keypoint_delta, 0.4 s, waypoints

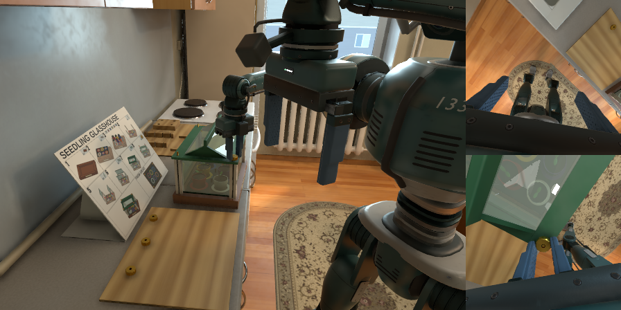R 12 402 863, 0 100 0, 81 0 59, 24. L 86 166 364, 0 100 0, -42 0 91, 110. Base. Camera 596, 1 42 91, 100 -2 0

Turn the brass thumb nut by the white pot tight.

R500500500519500515481500486 B500500500
